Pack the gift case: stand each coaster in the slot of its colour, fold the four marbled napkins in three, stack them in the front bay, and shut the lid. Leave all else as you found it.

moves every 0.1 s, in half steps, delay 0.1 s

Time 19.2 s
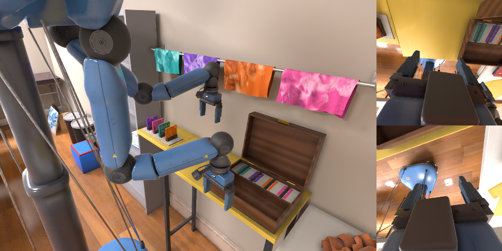C526 R527643396500600500562500422094e450600384 L527606492500600500562500422094e451571479

hold
R500498503 L496500501
R499496508502500499497 L490502506502500499500
R499492520503498497500 L479504513503500497500
R498488531505498496496 L468508517503500495500
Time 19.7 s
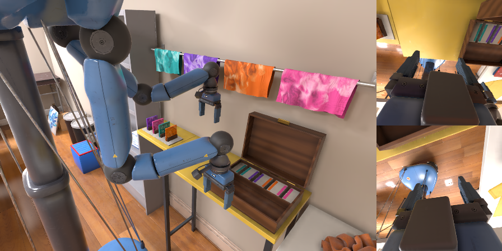C526 R527643398501600501562500422091e450600384 L526607492501600501562500422094e451572479

R497484542505498493500 L456512525506500492500
R495482552505498493496 L444514533508500491500
R495478562506496492500 L433516539508500491500
R496474572509496489495 L424520544509500489500
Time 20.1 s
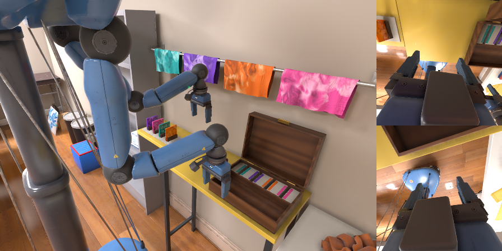C526 R527639408505600504564500423083e449600383 L515609498507600505562500422094e441581480

R496472575511496491500 L423522545511500488500
R496474575511496491495 L421520547511500488500
R497474576509496489500 L420520548511498488500
R496472578509496489496 L419520546511498488500
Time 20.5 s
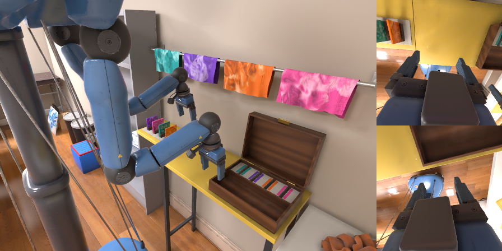C526 R526634424513599511566500425073e450600383 L498614509517598513562500422094e422592480

R494472576511496491500 L420520545511500488500
R492474573509496492496 L419520544509500489500
R488474571509496492500 L417520542506498492500
R485476568508498493497 L416520541506498495500
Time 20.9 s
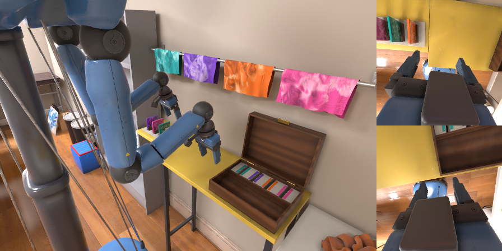C526 R525628441519596518568500427065e454600385 L480618519525595520563500422094e403598476

R481478567506498495500 L416520538505498496500
R477478565506498495500 L414518535503496497500
R473480563505500496500 L412518533500494500500
R470480560503500497495 L410518530498494501500
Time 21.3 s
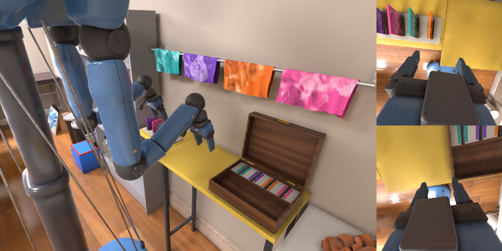C526 R520623456523595522569500428062e457600388 L461623527528593523565499424094e388600470

R467482560503500497500 L410518530498494504500
R467482560503500497497 L410518530498494504500
R467482560503500497500 L410518530498494504500
R467482560503500497500 L410518530498496504500
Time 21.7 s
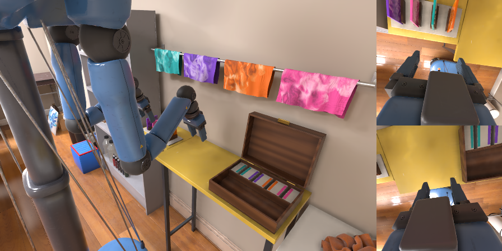C526 R513619469526594524569500428054e459599394 L440627534525594522568499427094e381599462

R467482560503498497500 L410518530498496504500
R469480562503498497495 L410518530498494504500
R467480560 L410518530498494504500
R467482560503500497497 L410518530497494503500
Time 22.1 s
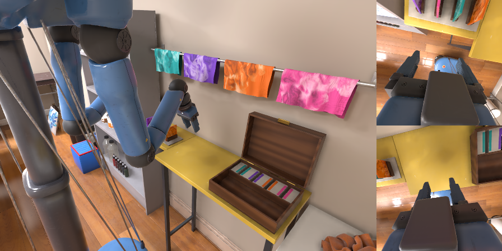C526 R506615483528593526569500428049e461598402 L420631540522595521570499429094e381599456

R467482560 L410518530498494504500
R467482560503500497500 L410518530498494504500
R469482556 L414518529498494504500
R472484550503500497497 L423516527498496504500
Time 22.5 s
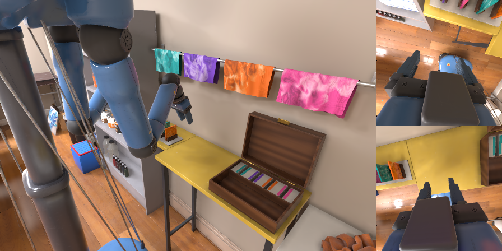C526 R498611496529591528569499428046e461595411 L401635547520596521573499432094e385599457

R476486542 L436512524498496504500
R482490531 L449510518
R488492523503500500500 L462506511498498501500
R492494515 L475504508498498501500
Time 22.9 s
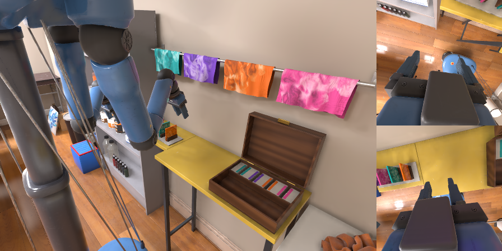C526 R494608505530591528569499428043e461593419 L387638551518596520575500434094e387599462

R494496508 L487502506
L496500501
R500500500
hold
hold
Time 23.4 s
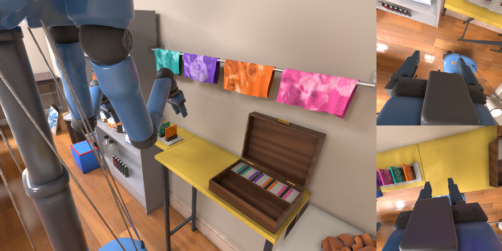C526 R493608507530591529569500428043e461592420 L385638552517597519575500434094e387600464

B502504500
B506514500
B512528500
B517540500
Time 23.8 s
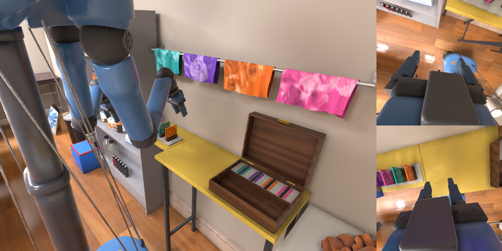C526 R492607509530591530569501428043e460592423 L384637555517596520575500434094e386600466

B521549500
B523553501
B524553501
B522549500
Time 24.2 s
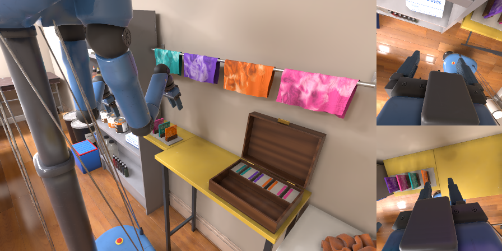C526 R485608534530591529569500428043e454592444 L377638580517597519575500434094e381600488

B518541500
L502494490501500502500 B512530500
B507517500
hold
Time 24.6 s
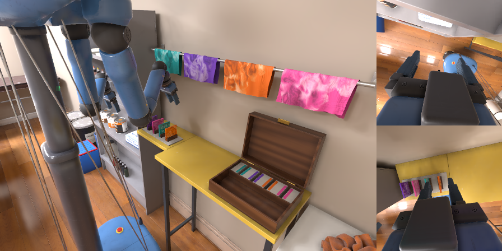C526 R480608552530591529569500428043e449592464 L372639598517597519575500434094e375600508

hold
hold
hold
L500500503
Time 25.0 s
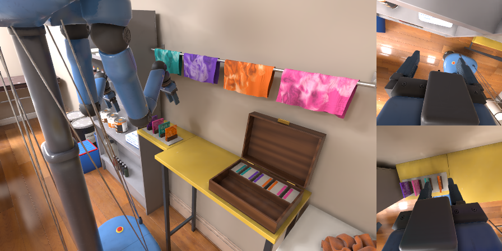C526 R481607551530591530569501428043e449592465 L373638596517597520575500434094e375600509

hold
hold
hold
hold
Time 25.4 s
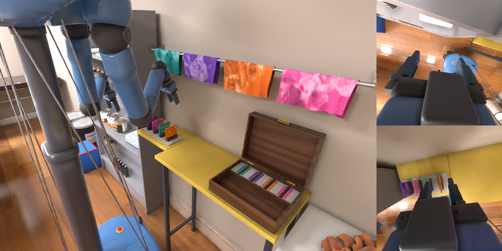C526 R480608552530591529569500428043e449592465 L372638598517597519575500434094e375600509

hold
R500502497 L500500497
R500512500e500512500 L500512500e500512500
R500528503e500530500 L500530503e500530500
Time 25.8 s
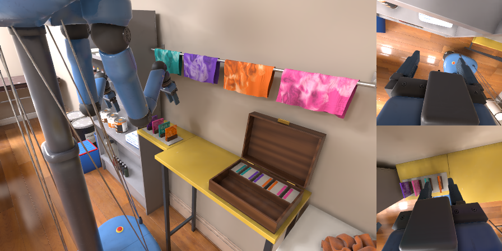C526 R480608551530591530569500428043e449592465 L373638597517597520575500434094e375600509

R500542503e500542500 L500544503e500540500
R500550500e499544496 L500550500e500542497
R500548500e499542496 L500548500e500540497
R500542500e499540498 L499542498e500540500
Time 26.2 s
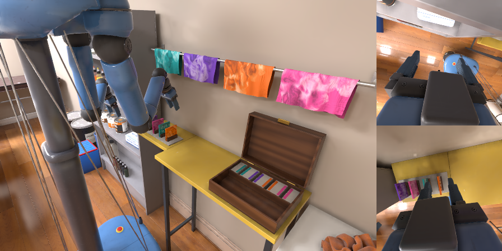C526 R480618552530591529569500428043e448600465 L373648597517597519575500434094e375607509

R500538500e500540500 L499538498e500540500
R499538498e500540500 L500538500e500540500
R500536500e500540500 L501536502e500540500
R500530500e501538504 L500530500e500540503
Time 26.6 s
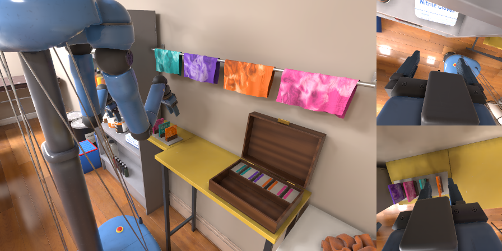C526 R480627552530591529569500428043e448609464 L373657597517597520575500434094e375616508

R500516500e502528506 L500516500e500530503
hold
hold
hold
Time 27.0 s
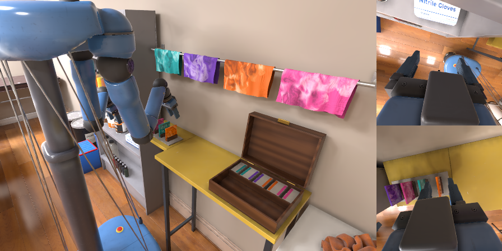C526 R480630552530591530569500428043e449615465 L373660597517597520575500434094e375622509

hold
R499506498
R497512500
R492520499
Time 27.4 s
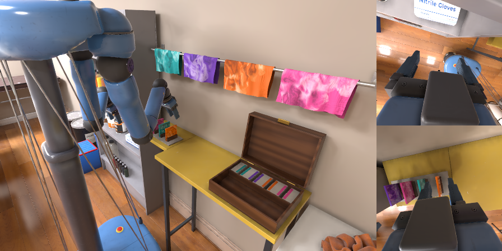C526 R480631552530591529569500428043e449615465 L373660597517597520575500434094e375622509

R489526499
R487536498
R485546497
R485550497
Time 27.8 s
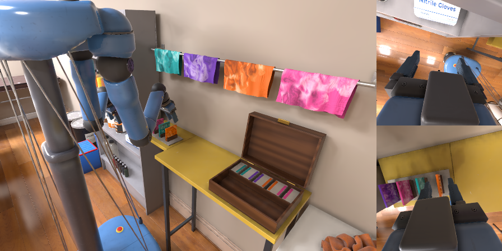C526 R478638551530591529569500428043e447616462 L373660597517597520575500434094e375622509

R487550498
R492550497
R496544498
R496538498
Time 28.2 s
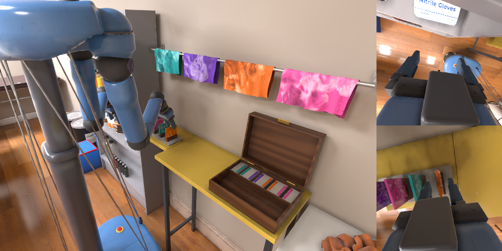C526 R475649551530591529569500428043e446617458 L373660597517597520575500434094e375622509

R499530498
R499518498
R499510498
R500504500
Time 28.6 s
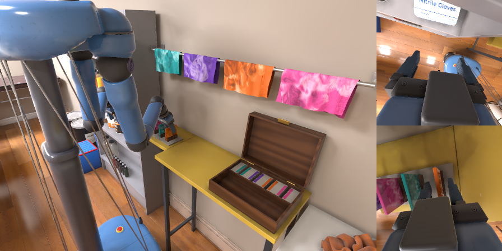C526 R475655551530591529569500428043e445618456 L373660597517597520575500434094e375622509

R500502500
hold
R500500500500500500460
R500498500500500500460
R500498500500500500460
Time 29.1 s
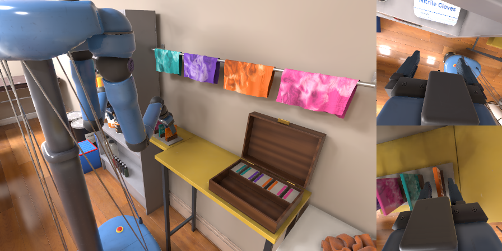C526 R475655551530591529569500428043e445618456 L373660597517597520575500434094e375622509

R500500500500500500462
R500500500
hold
hold
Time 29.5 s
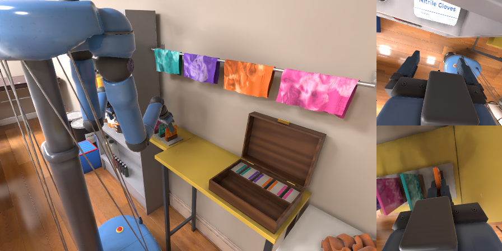C526 R475655551530591529569500428012e445618456 L373660597517597520575500434094e375622509

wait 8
R500494500
R500488500
R500476500
R502466499
R505454496
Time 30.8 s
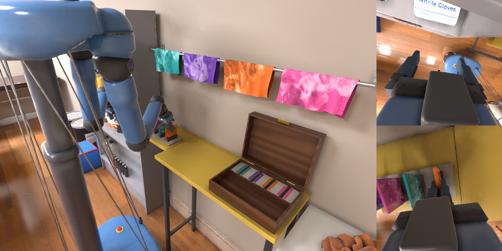C526 R475653551530591529569500428012e445618457 L373660597517597520575500434094e375622509

R509446492
R518446484
R529452475
R541462462
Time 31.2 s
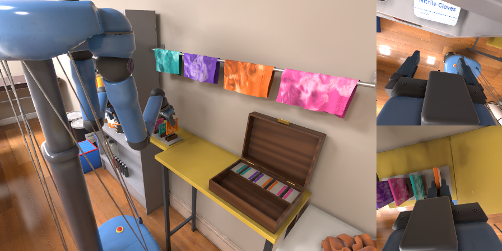C526 R477642549530591530569500428012e446617458 L373660597517597520575500434094e375622509

R552472450
R561484439
R567492434
R569498433
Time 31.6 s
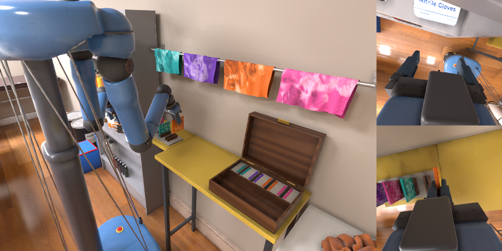C526 R488635539530591530569501428012e449619453 L373660597517597520575500434094e375622509

R570498431
R570498431
R569500430
R569500430
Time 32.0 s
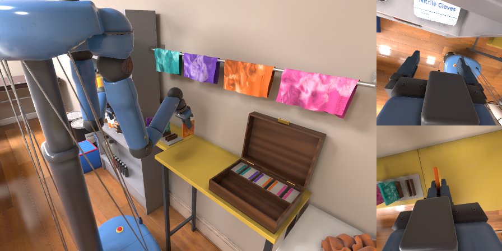C526 R504635523530591530569501428012e451620445 L373660597517597520575500434094e375622509

R569500430
R570498431
R569498433
R569498433
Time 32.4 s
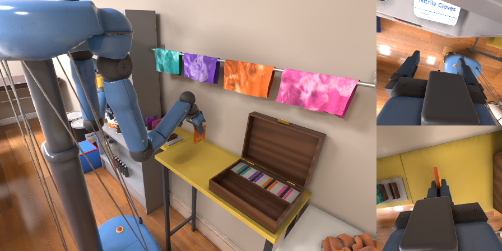C526 R519635508530591530569501428012e452621441 L373660597517597520575500434094e375622509

R570500431
R570500431
R569498430
R569498430
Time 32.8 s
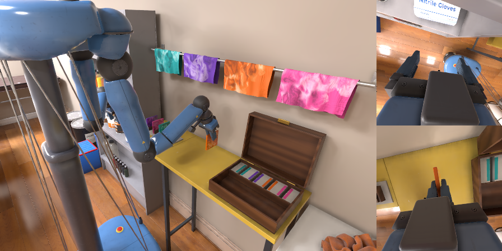C526 R535635493530591530569501428012e457620439 L373660597517597520575500434094e375622509

R570498431
R569500430
R567498431
R569498433
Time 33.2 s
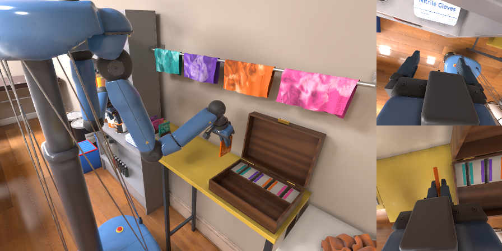C526 R550635477530591530569501428012e465619437 L373660597517597520575500434094e375622509

R570498431
R569498430
R569498430
R569498430
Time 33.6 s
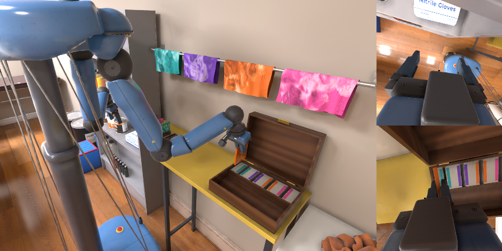C526 R566635462530591530569501428012e476615434 L373660597517597520575500434094e375622509

R569500433
R564502437
R559506443
R552512453
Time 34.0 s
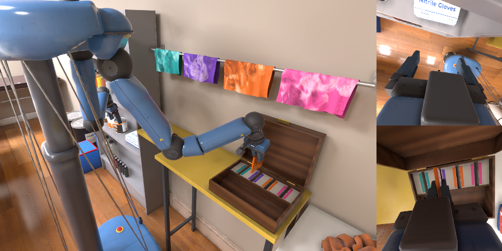C526 R581636447530591530569501428012e488609430 L373660597517597520575500434094e375622509

R542518463
R530520474
R521518485
R512514492
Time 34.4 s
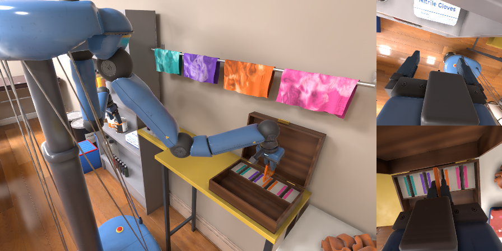C526 R591640438530591530569500428012e495604426 L373660597517597520575500434094e375622509

R506510498
hold
hold
hold
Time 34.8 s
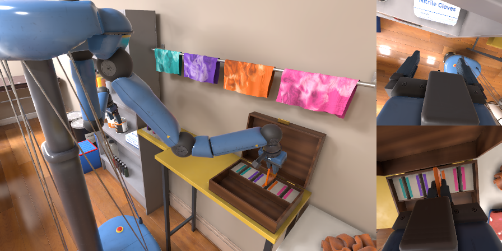C526 R593642437530591529569500428012e496604426 L373660597517597520575500434094e375622509

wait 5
R498500501
R498504501
R501508502
R501510502
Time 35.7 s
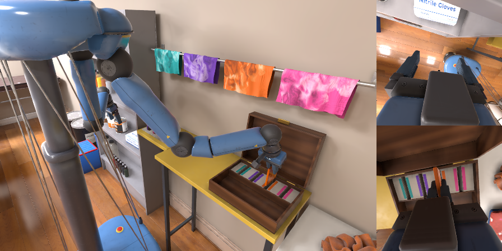C526 R592643438530591529569500428012e496604426 L373660597517597520575500434094e375622509

R500510500
R497512500
R498510501
R500510500
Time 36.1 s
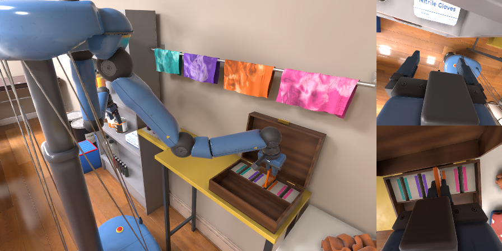C526 R592646438530591529569500428012e496604426 L373660597517597520575500434094e375622509

R500510500
R499510498
R499510498
R500510500
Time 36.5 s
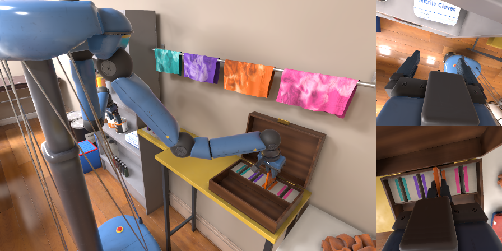C526 R593648438530591529569500428012e496604426 L373660597517597520575500434094e375622509

R500510500
R498508501
R497510500
R500510500
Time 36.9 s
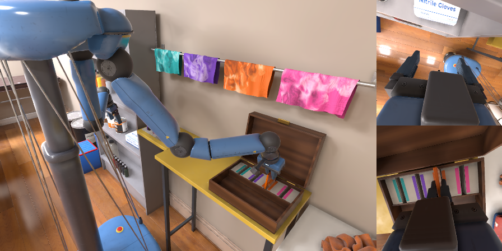C526 R593650438530591529569500428012e495604426 L373660597517597520575500434094e375622509

R500510500
R500508500
R499510498
R499510498
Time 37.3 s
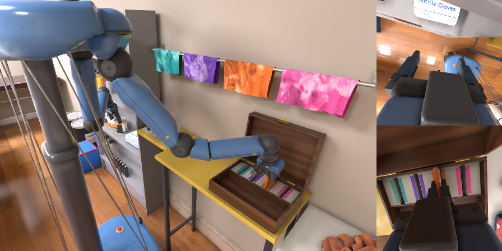C526 R593653438530591529569500428012e495604426 L373660597517597520575500434094e375622509

R500510500
R500508500
R500504500
hold
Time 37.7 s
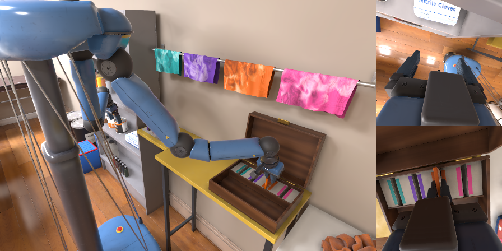C526 R593655438530591529569500428012e495605426 L373660597517597520575500434094e375622509

hold
R498502501500500500518
hold
R500500500
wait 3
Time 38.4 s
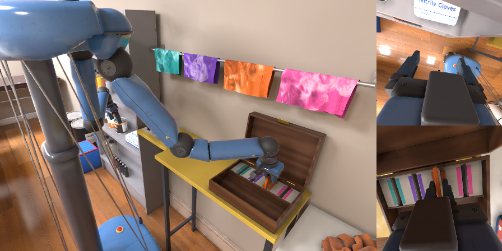C526 R593655438530591529569500428027e495605426 L373660597517597520575500434094e375622509

hold
hold
hold
R499492498
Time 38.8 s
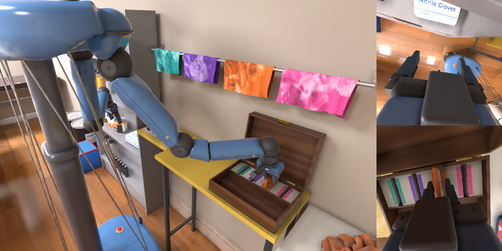C526 R593655438530591529569500428030e495605426 L373660597517597520575500434094e375622509

R497482500
R497470500
R496458501500500500505
R488446508
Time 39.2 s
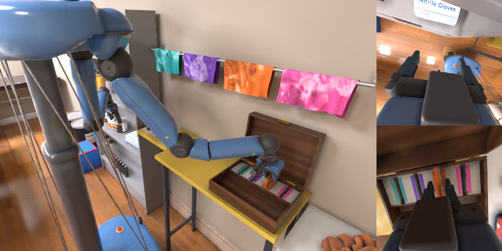C526 R592652438530591529569500428030e495605426 L373660597517597520575500434094e375622509

R476442515500500500510
R465446527
R455456539500500500512
R444470551
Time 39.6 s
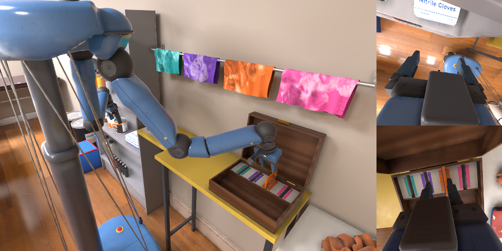C526 R588640441531591529569500428040e492607427 L373660597517597520575500434094e375622509

R436482561
R431492567
R430498569
R430500569
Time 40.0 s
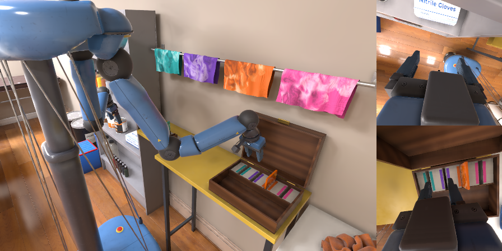C526 R574635454531591529569499428042e482613432 L373660597517597520575500434094e375622509

R430500569
R430500569
R431500567
R431500570
